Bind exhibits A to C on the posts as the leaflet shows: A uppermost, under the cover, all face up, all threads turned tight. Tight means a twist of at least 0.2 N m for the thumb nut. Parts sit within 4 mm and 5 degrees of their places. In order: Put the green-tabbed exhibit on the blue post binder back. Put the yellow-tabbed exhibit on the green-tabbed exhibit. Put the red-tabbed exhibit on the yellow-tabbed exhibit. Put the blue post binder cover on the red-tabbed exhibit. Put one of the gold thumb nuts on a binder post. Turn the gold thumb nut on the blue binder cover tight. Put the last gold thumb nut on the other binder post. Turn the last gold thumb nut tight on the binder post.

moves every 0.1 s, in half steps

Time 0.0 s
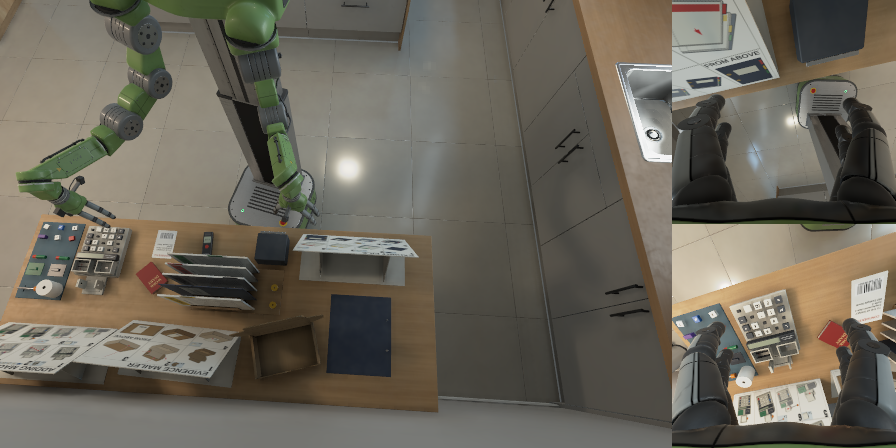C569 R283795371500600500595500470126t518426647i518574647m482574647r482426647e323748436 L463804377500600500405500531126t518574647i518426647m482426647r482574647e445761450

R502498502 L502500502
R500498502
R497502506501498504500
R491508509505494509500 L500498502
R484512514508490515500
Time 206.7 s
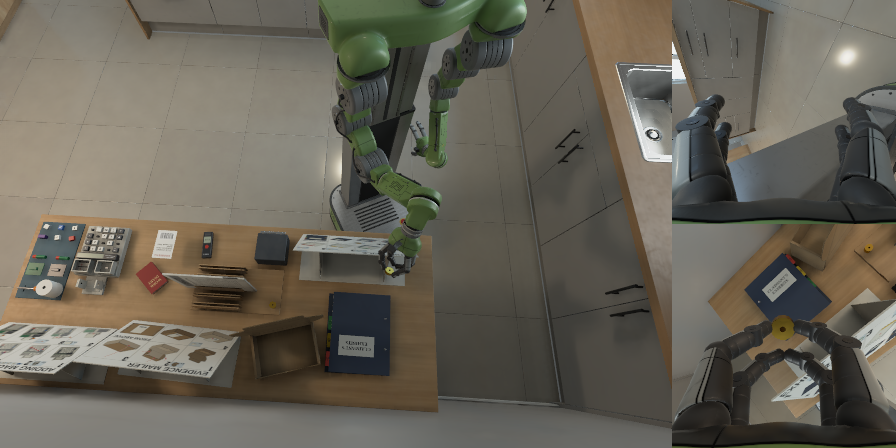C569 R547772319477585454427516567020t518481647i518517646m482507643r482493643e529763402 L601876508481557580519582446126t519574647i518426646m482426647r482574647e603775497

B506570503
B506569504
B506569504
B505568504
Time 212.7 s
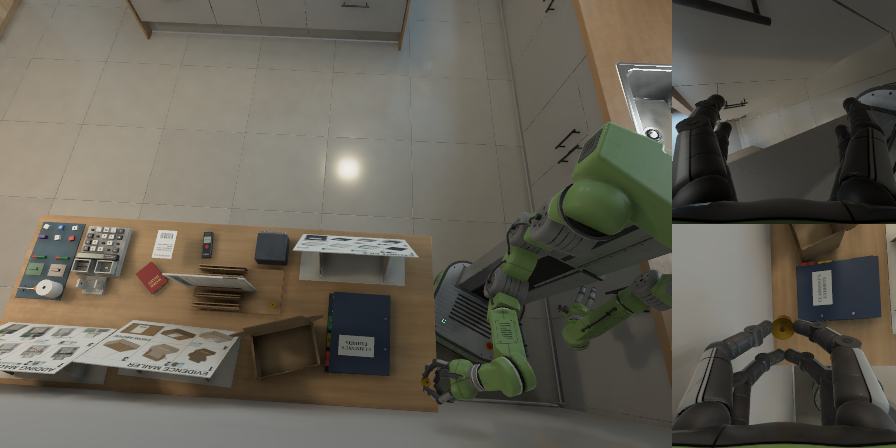C569 R564772236449585490508516598020t518481647i518517646m482507643r482493643e623763300 L747876309552557564469582452126t519574647i518426646m482426647r482574647e743775301

B525505482
B520504485
B516503488
B511502492
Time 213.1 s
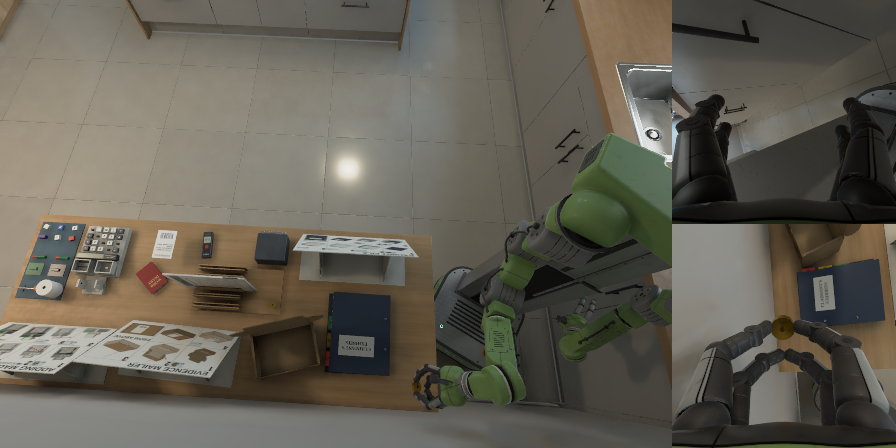C569 R558772233449585492512516598020t518481647i518517646m482507643r482493643e619763295 L744876298554557562467582453126t519574647i518426646m482426647r482574647e739775289

hold
hold
hold
hold
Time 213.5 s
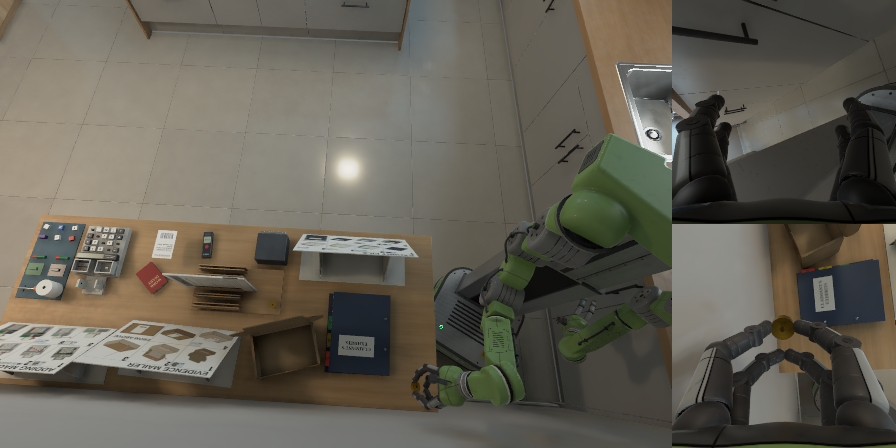C569 R558772233449585492512516598020t518481647i518517646m482507643r482493643e619763294 L744876298554557561467582453126t519574647i518426646m482426647r482574647e739775288

hold
hold
R493524504500502494500
R486552511502506487500
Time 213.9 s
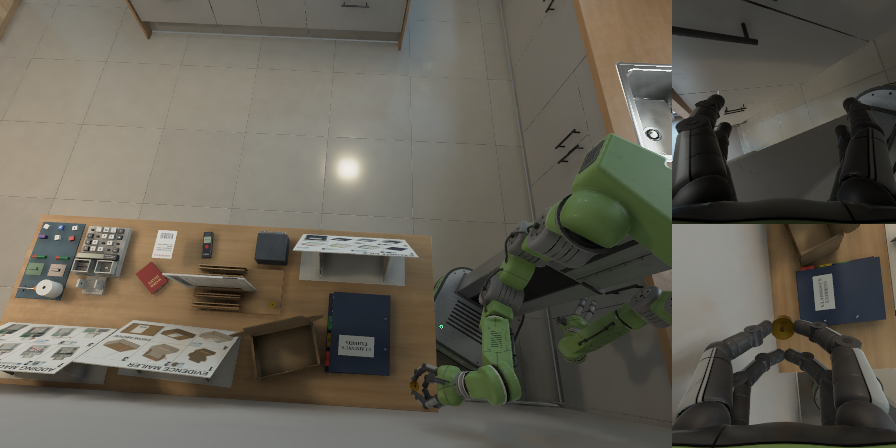C569 R557775234451587493514516598020t518481647i518517646m482507643r482493643e619763294 L744876298554557561467582453126t519574647i518426646m482426647r482574647e739775288

R479582521502512482500
R473602529500516475500
R473614538500520472500
R474614539499520473500
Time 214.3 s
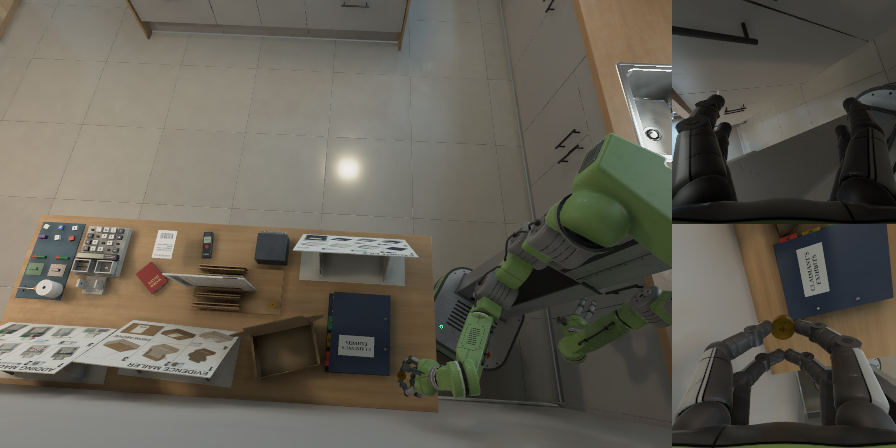C569 R552797240467594499528511595020t518481647i518517646m482507643r482493643e616766297 L744876298554557561467582453126t519574647i518426646m482426647r482574647e739775288

R480612542500518472500
R488612545502516470500
R497612551499518470500
R498610552496522470500
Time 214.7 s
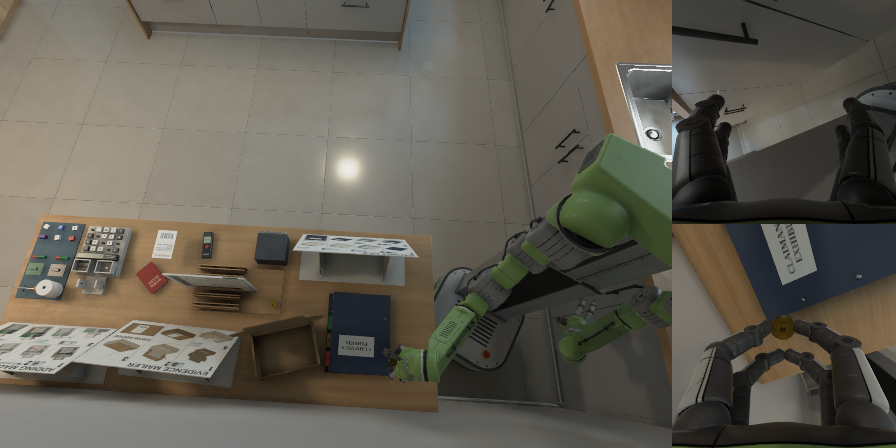C569 R550821250489599502542503591020t518481647i518517646m482507643r482493643e613769300 L744876298554557561467582453126t519574647i518426646m482426647r482574647e739775288

R499600548496524476500
R500584537495522483500
R501560521497512491500
R501536507
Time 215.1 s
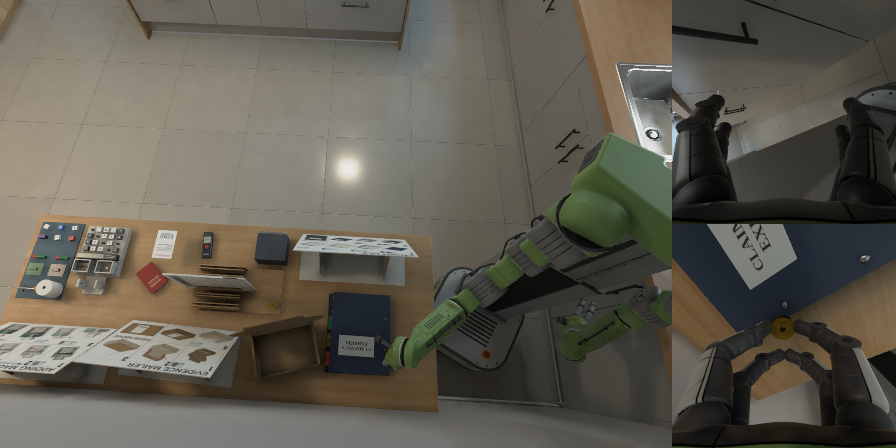C569 R550837256501600500553499585020t518481647i518517646m482507643r482493643e612772302 L744876298555557561467582453126t519574647i518426646m482426647r482574647e739775288

R503514500
hold
R501498501
hold
hold
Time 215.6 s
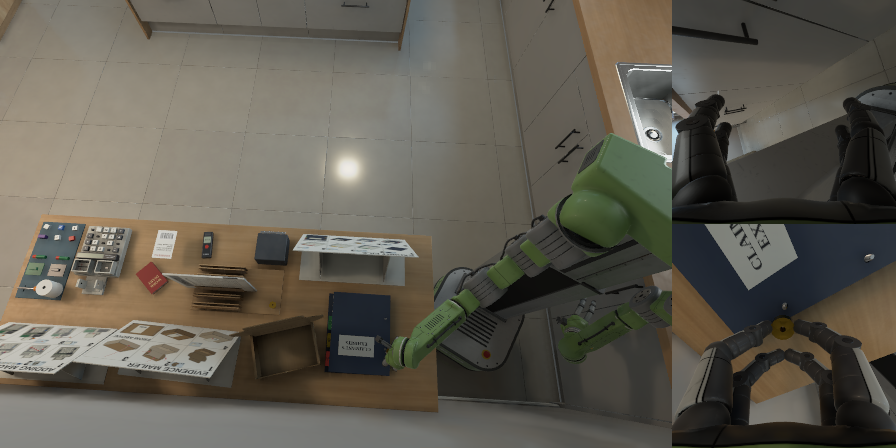C569 R551839256500600500553500585020t518481647i518517646m482507643r482493643e612772302 L744876298555557561467582453126t519574647i518426646m482426647r482574647e739775288

hold
R496504504
R491510508
R489518511
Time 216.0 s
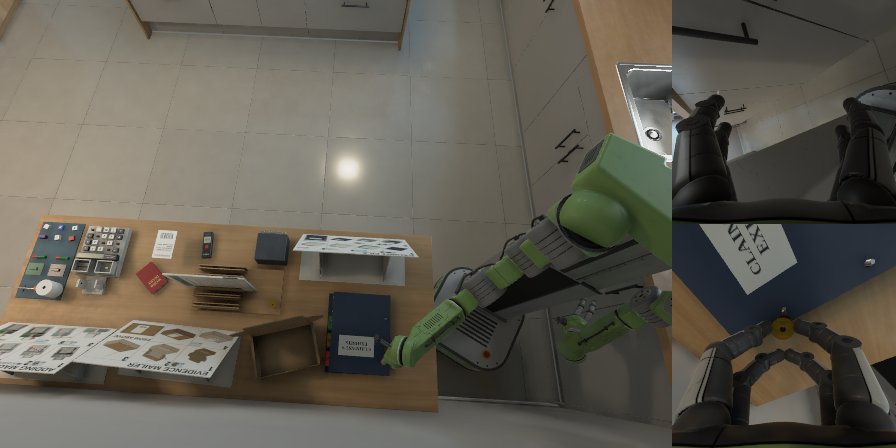C569 R549840257500600500553500585020t518481647i518517646m482507643r482493643e611772302 L744876298554557561467582453126t519574647i518426646m482426647r482574647e739775288

R487520513
R491520508
R496516504
R501512501
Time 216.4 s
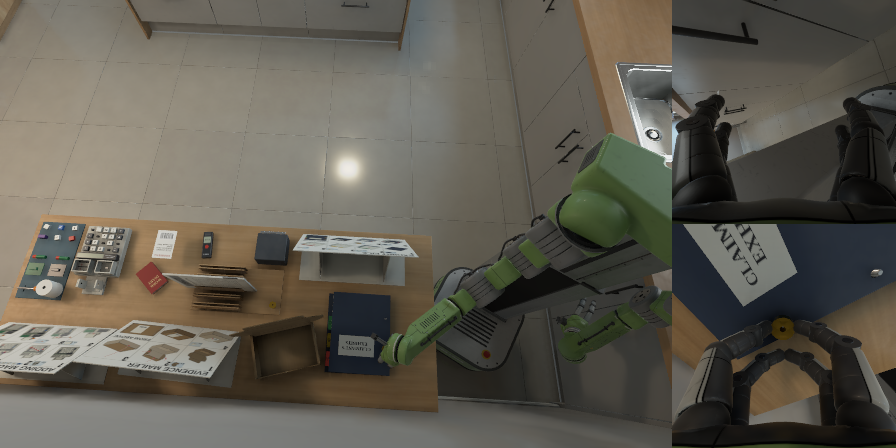C569 R548844259500600500553500585020t518481647i518517646m482507643r482493643e610773302 L744876298555557561467582453126t519574647i518426646m482426647r482574647e739775288

R500506500
R500502500
hold
hold
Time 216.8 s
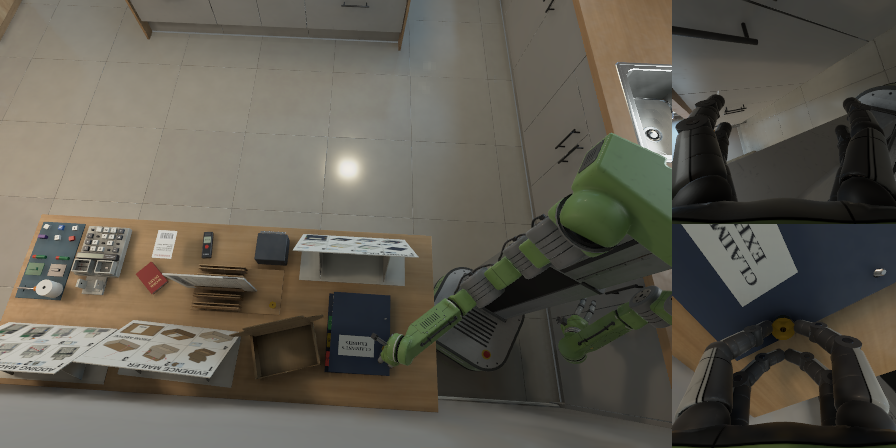C569 R548845258500600500553500585020t518481647i518518646m482507643r482493643e610773302 L744876298554557561467582453126t519574647i518426646m482426647r482574647e739775288

R496500496497550500500t500508497i499487495r500501499
R490500490497600500500i499487495
R487500490500622500500i499487496
R485500493501624499500t500509497i499486495m500497499r500503499
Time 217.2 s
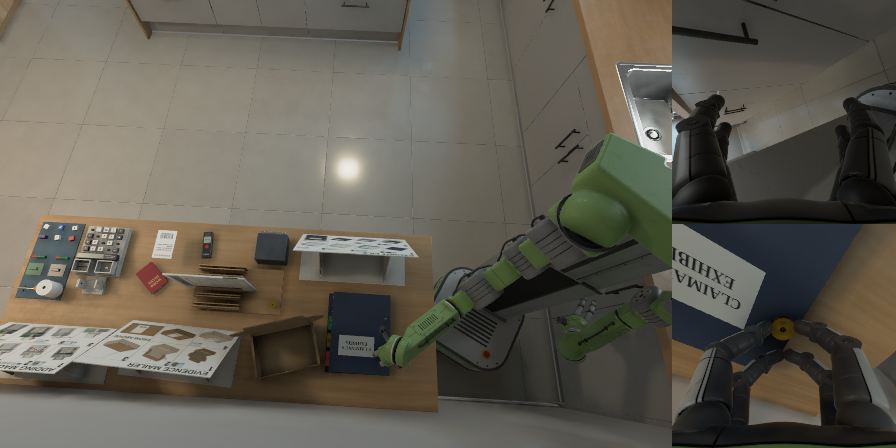C569 R546845257500600499590500543020t518481647i518518646m482507643r482493643e608772301 L744876298554557561467582453126t519574647i518426646m482426647r482574647e739775288

R483500497499624499500t500510496i499485494m500496498r500504498
R482500501499624499500t501511496i499484494r500505498
R483500505500624500500i499485494m500496498
R486500508500624500500i499484494m500495498r500505498
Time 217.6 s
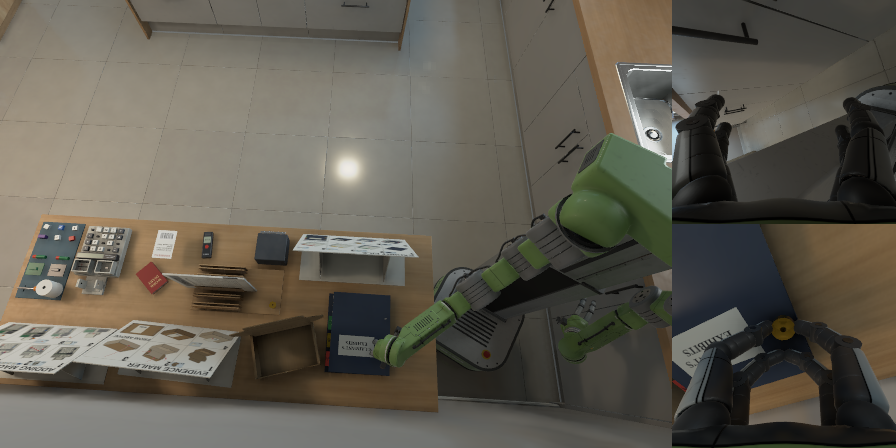C569 R542845257500600499584500446020t519482646i518517646m482506643r482494643e605769300 L744876298554557561467582453126t519574647i518426646m482426647r482574647e739775288

R487500513500624500500t500511496i499483494e493496501
R490500515500624500500e494500503
R494500517500624500500
R498500518500624500500
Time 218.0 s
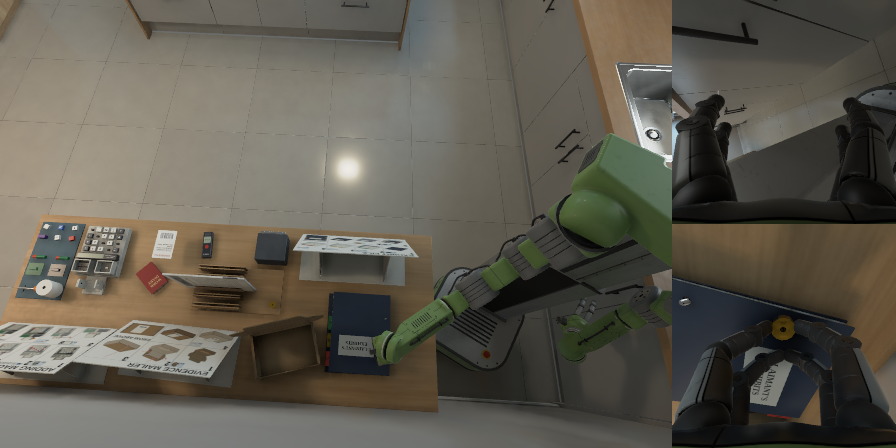C569 R540845260500600499510500401020t518482646i518517646m482506643r482494643e604769300 L744876298555557561467582453126t519574647i518426646m482426647r482574647e739775288

R503500517499624499500
R505500517499624499500i499484494m500496498
R510500516499624499500
R513500513501622499500
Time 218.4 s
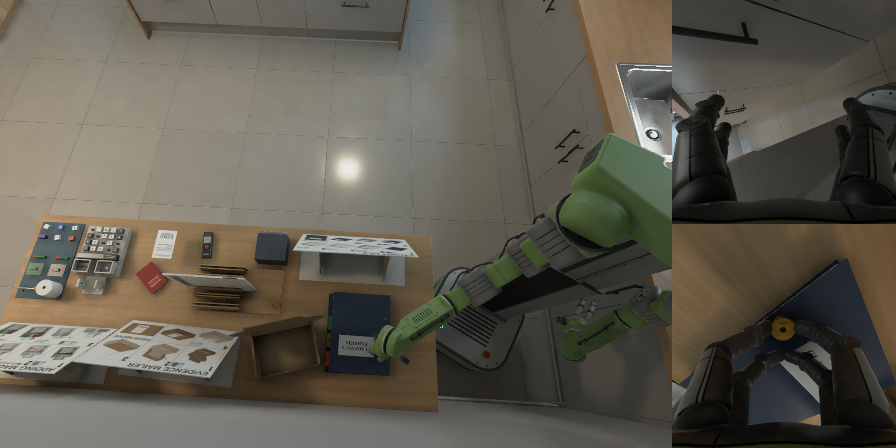C569 R541845264500600499429499430020t518482646i518517646m482506643r482494643e606767302 L744876298555557561467582453126t519574647i518426646m482426647r482574647e739775288

R515500510501624499500
R518500507500624500500
R518500504500624500500
R518500499500624500500
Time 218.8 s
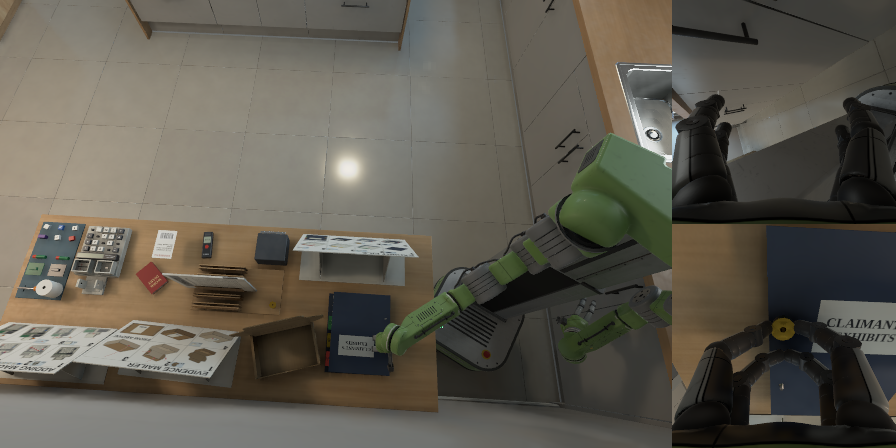C569 R544845265500600499401500512020t518482646i518517646m482506643r482494643e609766304 L744876298555557561467582453126t519574647i518426646m482426647r482574647e739775288

R517500495500624500500
R517500492499624499500e507496501
R514500489499624499500e504496499
R511500486501624499500e500496494
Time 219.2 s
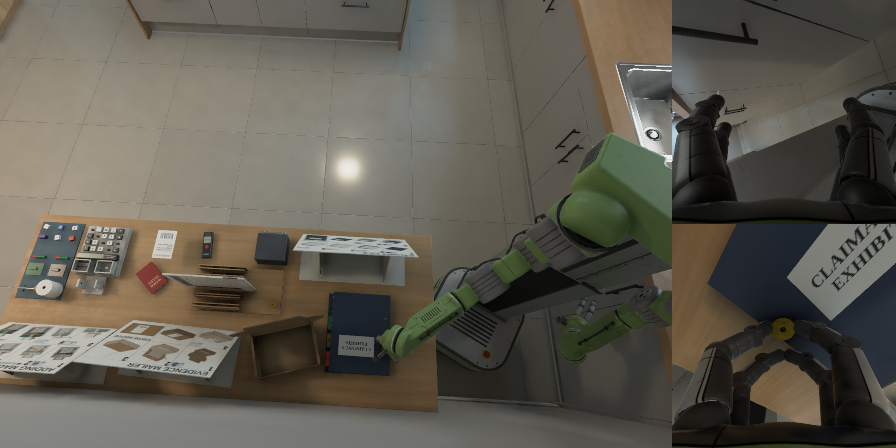C569 R547845263500600499438501579020t518482646i518517646m482506643r482494643e610764304 L744876298554557561467582453126t519574647i518426646m482426647r482574647e739775288

R507500485501624499500e496492493
R504500484500616500500e494488491 Le500498500
R502500490500574500500
R501500496500528500500t500508498i499488496m500497499r500503499
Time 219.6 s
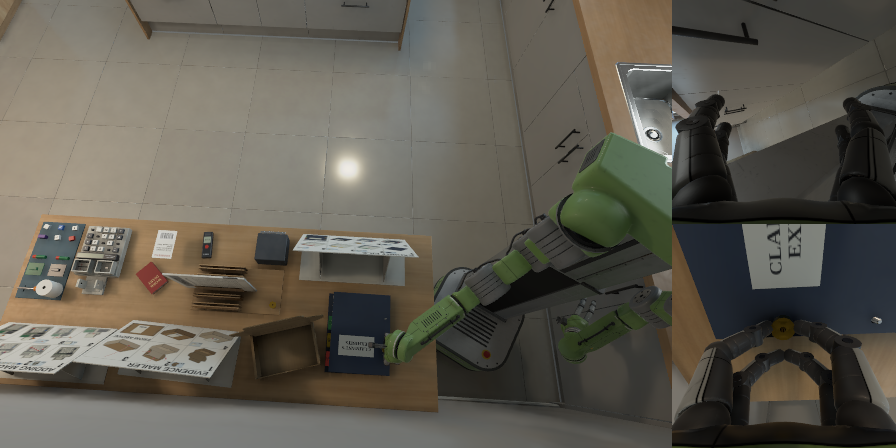C569 R548845260500600500509500600020t518482646i518517646m482506643r482494643e610762302 L744876298555557561467582453126t519574647i518426646m482426647r482574647e739775288

Rt500503499i500496499m500499500r500501500
R500500500t500499500i500501500m500501500r500499500
Rt500499500i500501500m500501500r500499500
Rt500498500i500501500m500502500r500498500
Rt500498500i500502500m500503500r500497500
Rt500494500i500505500m500508501r500492501
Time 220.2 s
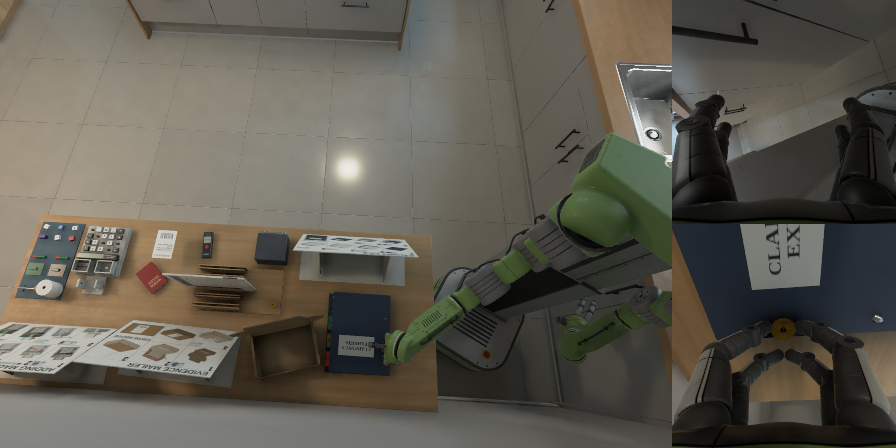C569 R548846260500600500511500599025t518479647i518520647m482508643r482492643e610762302 L744876298555557561467582453126t519574647i518426646m482426647r482574647e739775288

Rt500496500i500506500m500512502r500488502
Rt500498500i500504500m500512503r500488503
Rm500509502r500491502
R501498501500492500500m500506502
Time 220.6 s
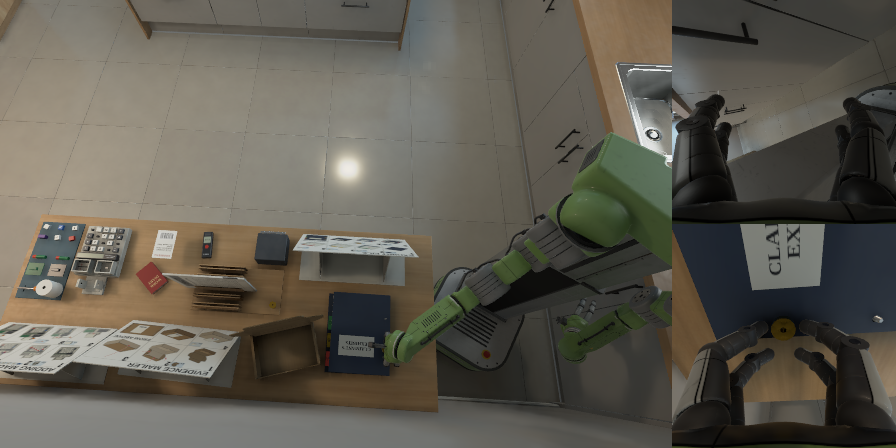C569 R548846260500600500511500599034t518475647i518525647m482521646r482479646e610762302 L744876298555557561467582453126t519574647i518426646m482426647r482574647e739775288

R500498508500452500500r500497501
R498498516500406500500
R497500517500382500500m500501500
R493498515500376500500r500499500
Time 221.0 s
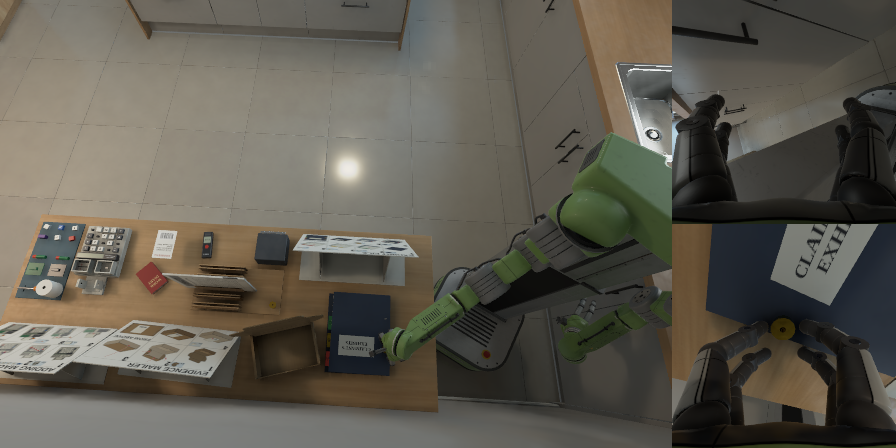C569 R548845262500600500466500594034t518475647i518525647m482524647r482476647e610763303 L744876298555557561467582453126t519574647i518426646m482426647r482574647e739775288

R487498513499376501500
R484498510499376501500
R484500507500376500500
R484498504500376500500
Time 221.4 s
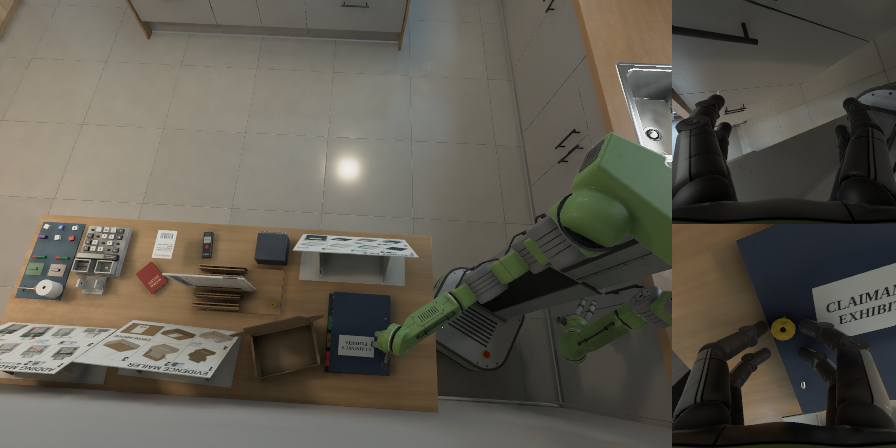C569 R545845265500600499402500522034t518475647i518525647m482525647r482475647e609765304 L744876298554557561467582453126t519574647i518426646m482426647r482574647e739775288

R483498500500376500500e487512496
R483498494499378501500
R486500491501378501500
R489498489500376503500
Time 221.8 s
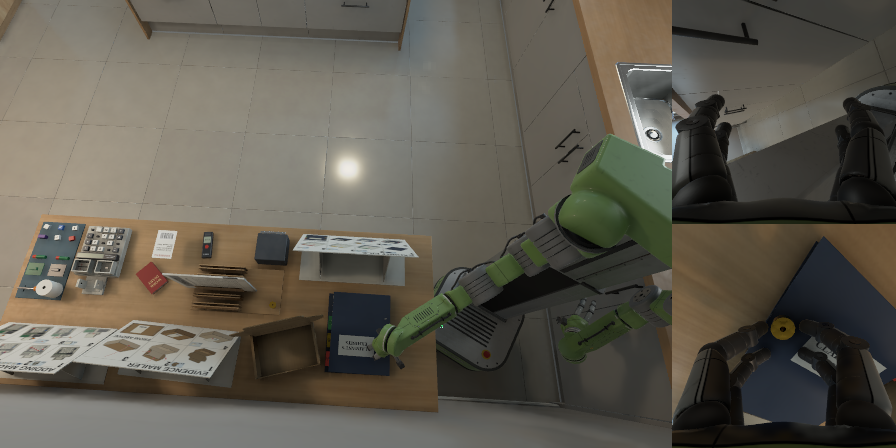C569 R541845264500600499422500438034t518475647i518525647m482525647r482475647e606767302 L744876298555557561467582453126t519574647i518426646m482426647r482574647e739776288

R492498486500376500500
R493498484500376500500
R497498483500376500500
R503500483499376501500
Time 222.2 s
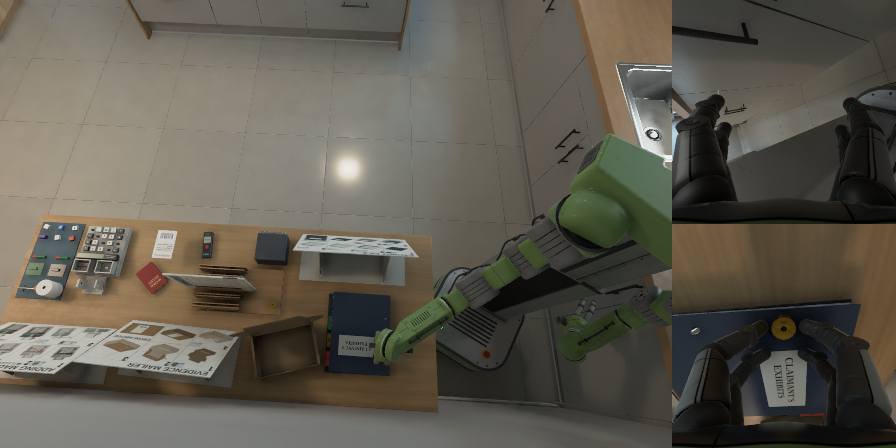C569 R540845261500600500489500401034t518475647i518525647m482525647r482475647e604768300 L744876298555557561467582453126t519574647i518426646m482426647r482574647e739776288

R506498483499378501500
R507498485499378501500
R511498486501376501500
R516500490501376501500
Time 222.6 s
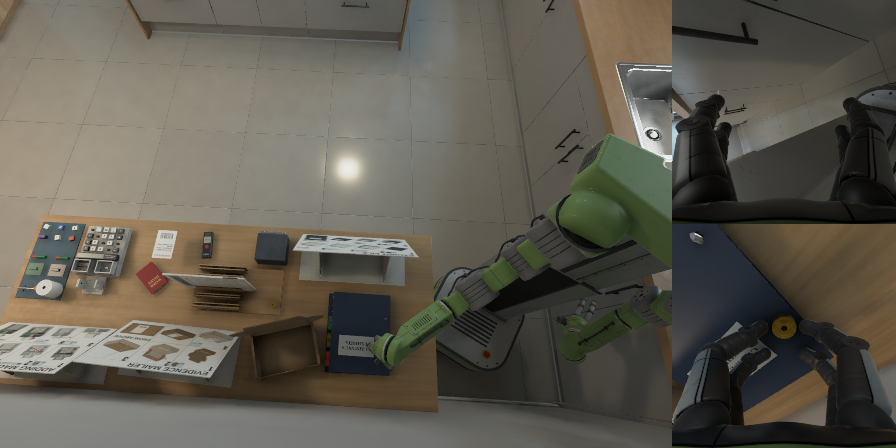C569 R541845257500600499578500438034t518475647i518525647m482525647r482475647e604769299 L744876298555557561467582453126t519574647i518426646m482426647r482574647e739776288

R518500493500376500500
R520500497500378500500
R518500502499378501500
R520500506499376501500t500503500i500497500m500497500r500503500
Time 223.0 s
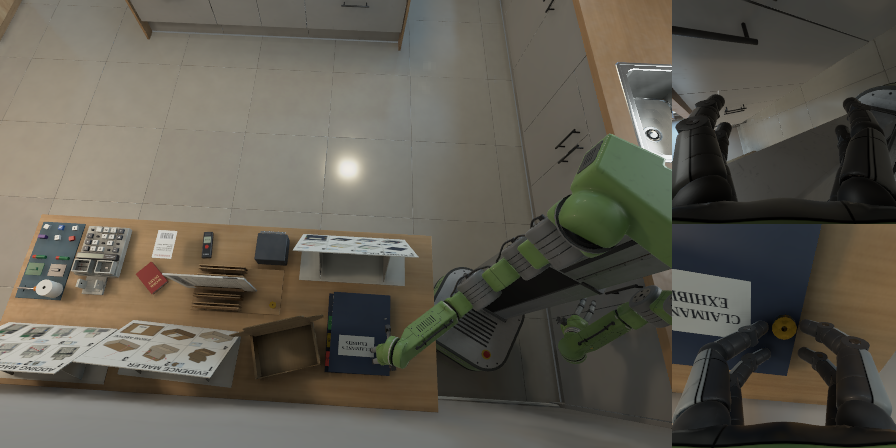C569 R545845256500600500598500522034t518475647i518525647m482525647r482475647e607771300 L744876298555557561467582453126t519574647i518426646m482426647r482574647e739776288

R517500509500376500500t500506500i500495500m500495500r500505500
R515500510500384500500i500495500m500495500r500505500
R510500507500426500500t500506500i500495500m500495500r500505500
Rt500501500i500498500m500499500r500501500
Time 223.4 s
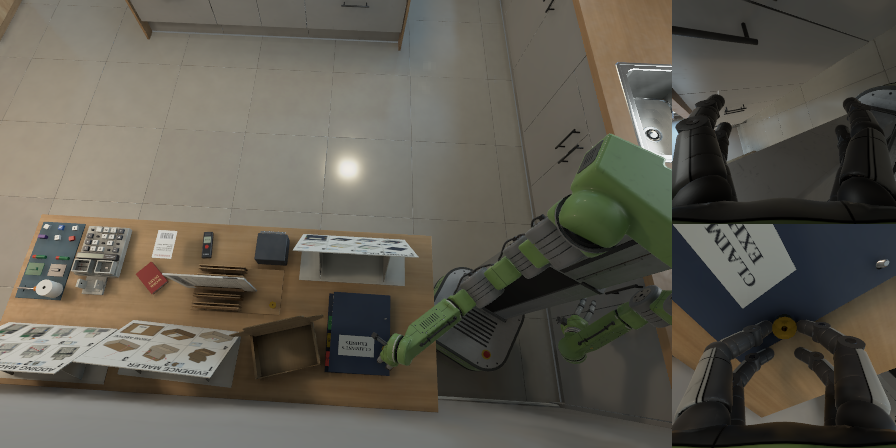C569 R548845258500600499558500581025t518480647i518521647m482520647r482480647e610773302 L744876298555557561467582453126t519574647i518426646m482426647r482574647e739776288

R500500500500496500500t500507497i500490496m500491497r500509497
R500500500t500513494i500481492m500484493r500516493
Rt500516493i500476490m500479491r500521491
R500498500500508500500m500485493r500514493
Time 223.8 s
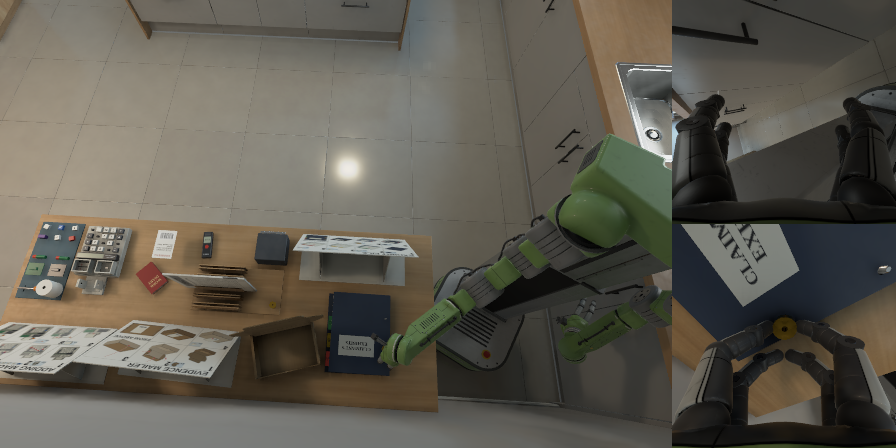C569 R548846258500600500554500584022t518482646i518520646m482506641r482494641e610773302 L744876298555557561467582453126t519574647i518426646m482426647r482574647e739776288

R496498496500550500500t500516494i500475490r500509496
R489498491501596501500i500476490m500491496
R485498490501618501500
R482498493500624500500
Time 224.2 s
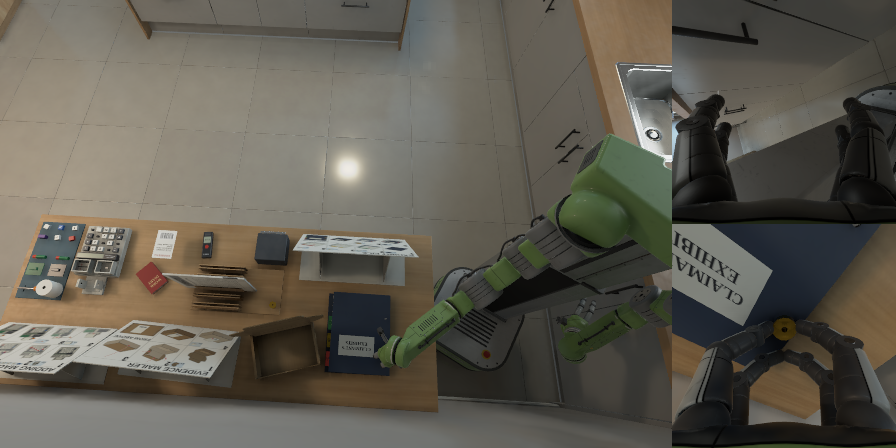C569 R546846257500600500586500552020t518483646i518519646m482506641r482494641e608772300 L744876298555557561467582453126t519574647i518426646m482426647r482574647e739776288

R482498498499624501500
R480498503500624500500e487496496 Le499500499
R482498507500624500500i500478491m500492497r500508497
R484498510500624500500
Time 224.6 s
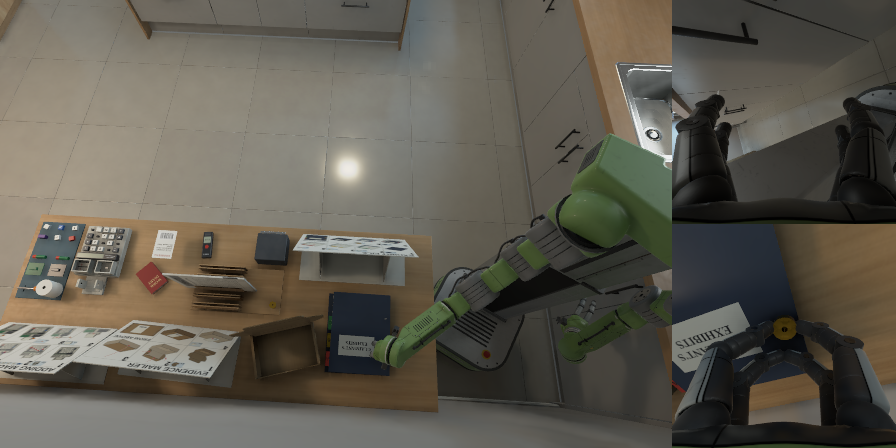C569 R542846257500600500589500455020t518483646i518519646m482506642r482494642e605770299 L744876298554557561467582453126t519574647i518426646m482426647r482574647e739775288

R489498514500624500500
R491498517500624500500t500513494i500480492m500494497r500507497
R494498520500622500500t500513495i500481493m500495498r500505498
R500498520500624500500t500512495i500482493m500496498
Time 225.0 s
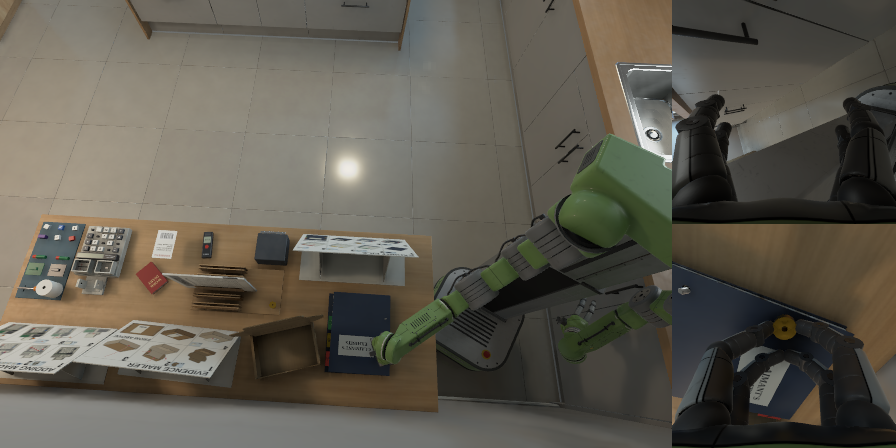C569 R539846260500600500521500402020t518483646i518519646m482506642r482494642e604768300 L744876298555557561467582453126t519574647i518426646m482426647r482574647e739775288

R503498520500624500500r500504498
R507500518500624500500t501511496i500483494
R511498517500624500500m500497499
R514498514500624500500r500504499
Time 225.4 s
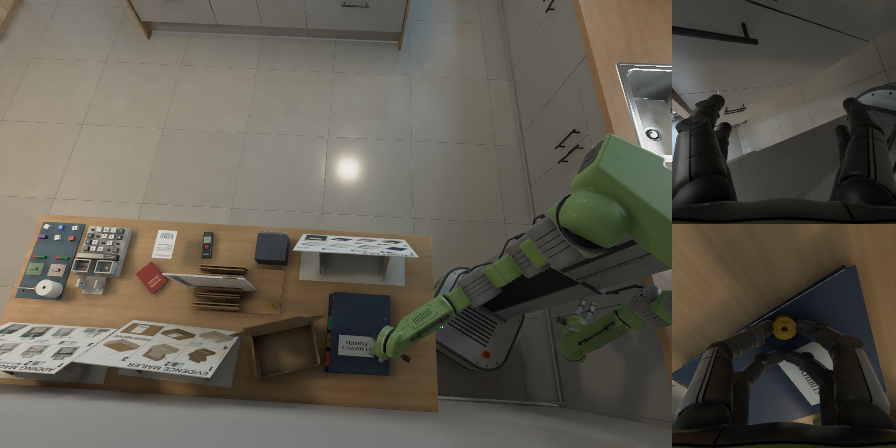C569 R541846264500600500436500423020t519483646i518519646m482506642r482494642e606767302 L744876298555557561467582453126t519574647i518426646m482426647r482574647e739775288

R518500510500622500500t500511496r500503499
R520500506500624500500e517498509
R520500503500624500500i500485495m500498499r500502499e515500507
R520500497500624500500t500510496
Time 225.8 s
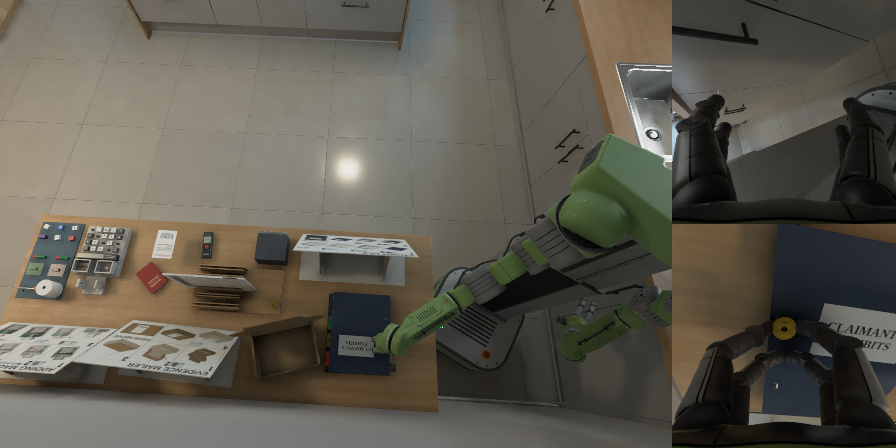C569 R544846265500600500400500490020t518483646i518519646m482506643r482493643e609766304 L744876298555557561467582453126t519574647i518426646m482426647r482574647e739775288

R518500493500624500500i500486495m500499499r500501499
R516500490499624499500
R514498486497624500500
R510498485500624500500t500511496i500484494m500497499r500503499
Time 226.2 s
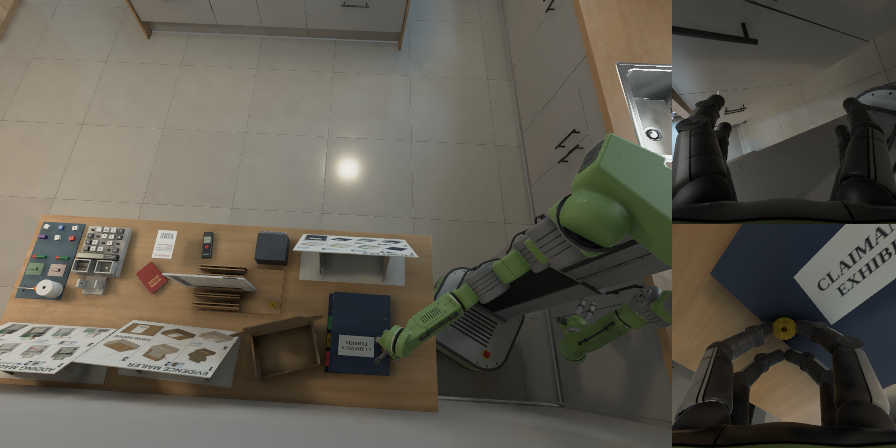C569 R548846263500600500439500579020t518483646i518519646m482507642r482493642e611764304 L744876298554557561467582453126t519574647i518426646m482426647r482574647e739775288

R506500483500624500500t500512495i500482493m500495498r500505498
R503500483500616500500
R502498487500574500500
R501498496500528500500t500509497i500487496m500497499r500503499
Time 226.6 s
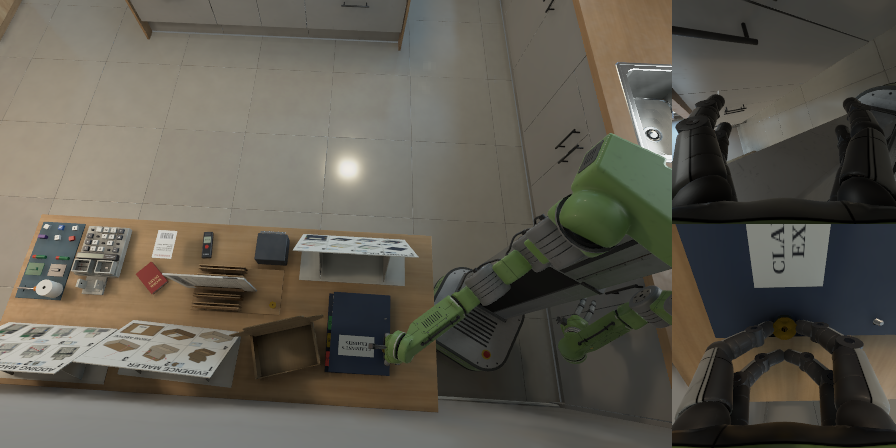C569 R548846260500600500510500600020t518483646i518519646m482506642r482494642e609762302 L744876298555557561467582453126t519574647i518426646m482426647r482574647e739775288

Rt500503499i500495499m500499500r500501500
Rt500499500i500501500m500501500r500499500
R501500501500500500500t500499500m500501500r500499500
Rt500498500i500501500m500502500r500498500
Rt500498500i500502500m500503500r500497500
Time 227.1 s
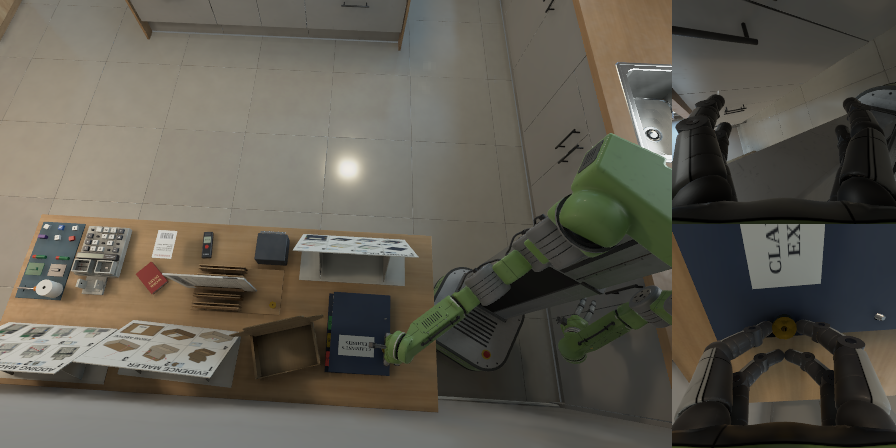C569 R549846260500600500512500599024t518481647i518521647m482508643r482492643e609762302 L744876298554557561467582453126t519574647i518426646m482426647r482574647e739775288

Rt500494500i500506500m500509501r500491501
Rm500512503r500488503
R500498500t500497500i500503500m500512503r500488503
Ri500499500m500509503r500491503
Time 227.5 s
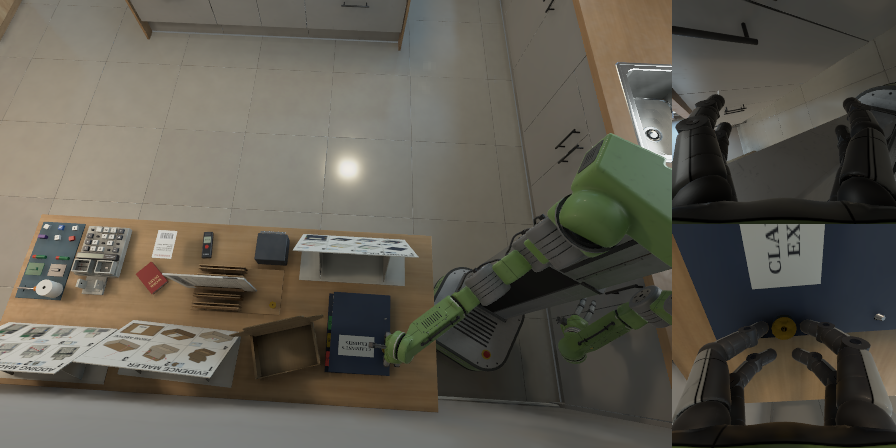C569 R548846260500600500512500599035t518475647i518526647m482519645r482481645e609762302 L744876298555557561467582453126t519574647i518426646m482426647r482574647e739775288

R501498501500492500500i500499500
R500498508500450500500t501500500m500503501
R498498516500406500500e508516509 Le499500499
R496500518500382500500r500499500
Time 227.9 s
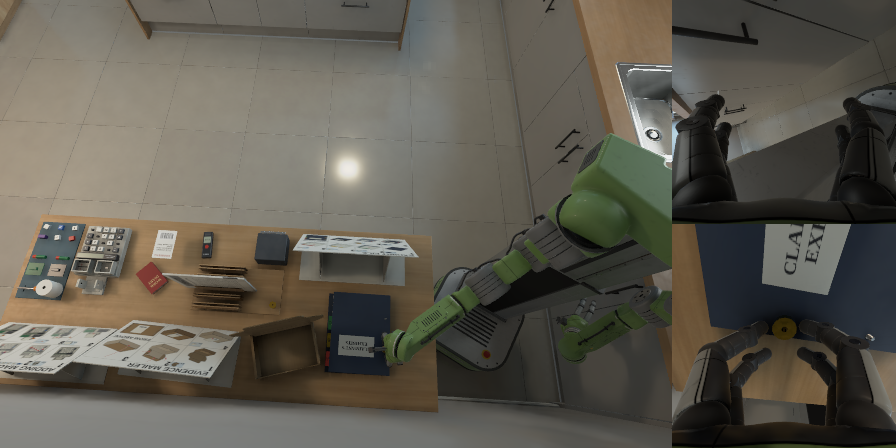C569 R548845261500600500478500598034t519475647i518525647m482524647r482476647e610763303 L744876298555557561467582453126t519574647i518426646m482426647r482574647e739775288

R494500517500376500500m500501500
R490498515500376500500
R487498513500376500500
R483498508500376500500
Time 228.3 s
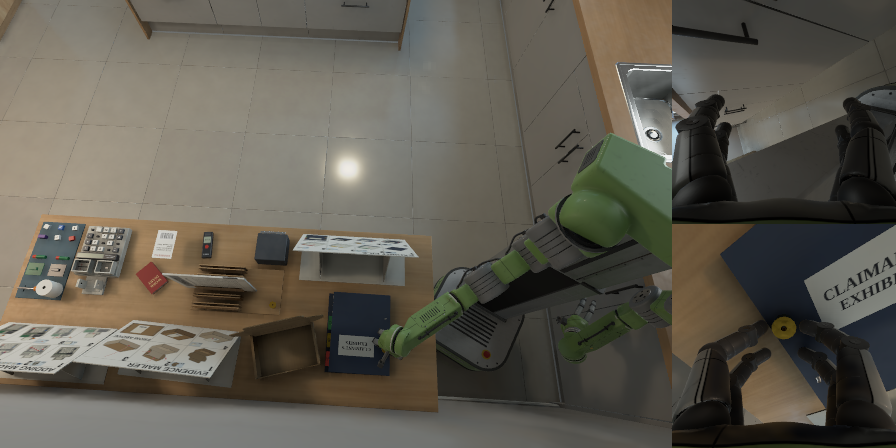C569 R546845264500600500415500553034t519475647i518525647m482525647r482476647e610765304 L744876298555557561467582453126t519574647i518426646m482426647r482574647e739775288

R483500505500376500500
R482498501500376500500
R483498497500376500500
R485498493500376500500
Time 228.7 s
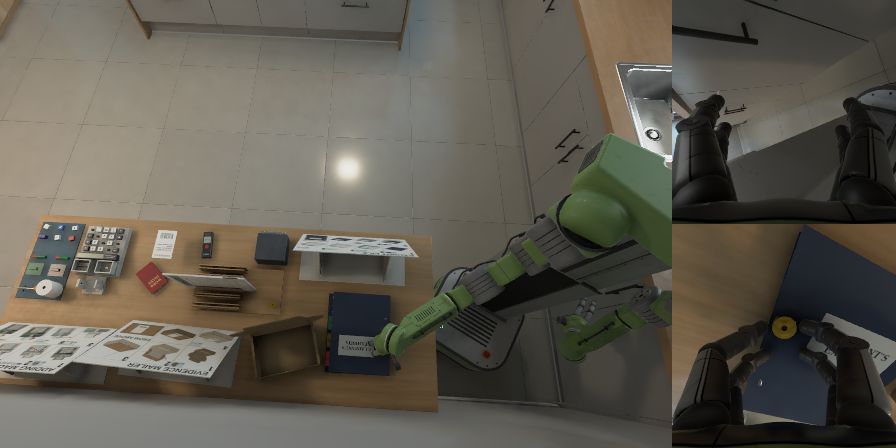C569 R543845265500600500406500467034t519475647i518525647m482525647r482476647e607767303 L744876298554557561467582453126t519574647i518426646m482426647r482574647e739775288

R486498489500376500500
R490498484500378500500
R492498483499378501500
R496498482499376501500
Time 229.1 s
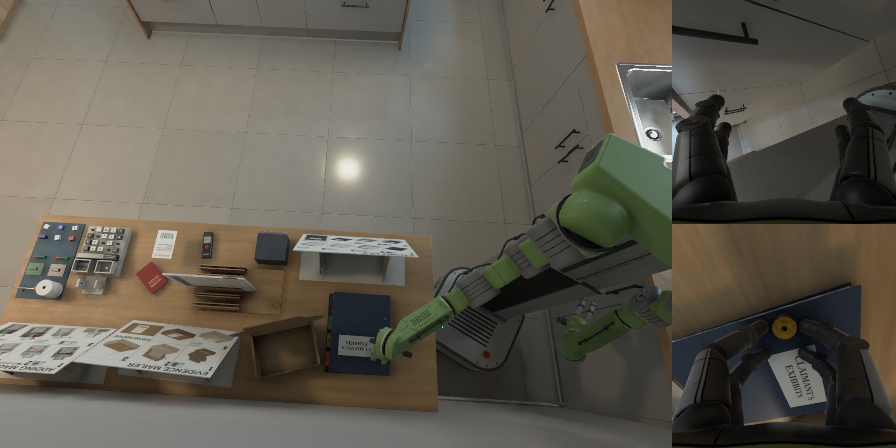C569 R540845262500600500477500403034t519475647i518525647m482525647r482476647e604767301 L744876298555557561467582453126t519574647i518426646m482426647r482574647e739775288

R502498482501376501500
R506500483501376501500
R509500483500376500500
R513500487500376500500
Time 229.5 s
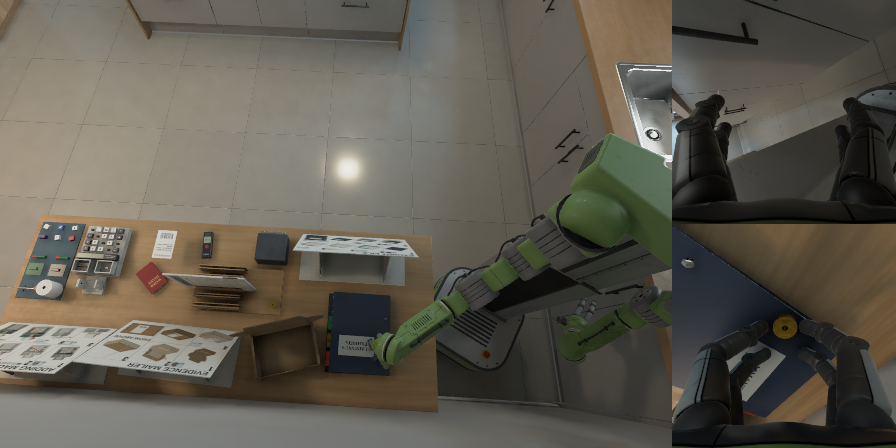C569 R540845258500600500562500422034t519475647i518525647m482525647r482476647e604768299 L744876298555557561467582453126t519574647i518426646m482426647r482574647e739775288

R516498490500378500500
R518500493500378500500
R520500495500376500500
R521500502500376500500
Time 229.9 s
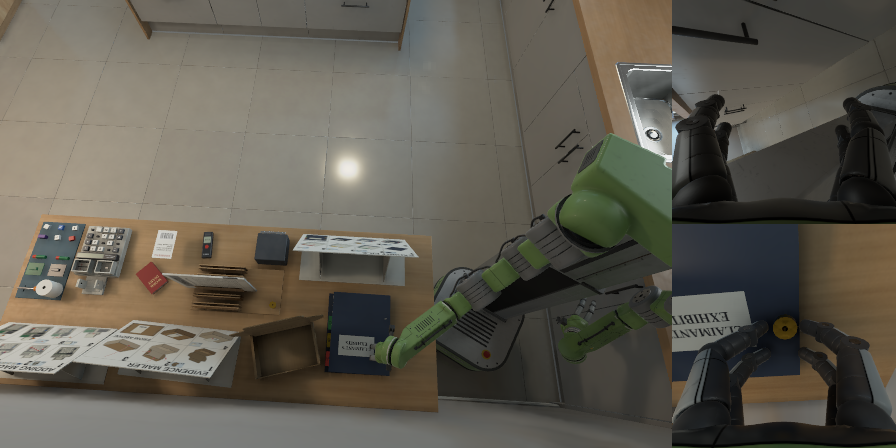C569 R544845256500600500600500499034t519475647i518525647m482525647r482476647e606770300 L744876298555557561467582453126t519574647i518426646m482426647r482574647e739775288

R520498506500376500500t500503500i500497500m500497500r500503500e518518510 Le499500499
R517500509500376500500t500505500i500495500m500495500r500505500
R515500510500386500500t500505500i500495500m500495500r500505500
R508500509500426500500t500505500i500495500m500495500r500505500
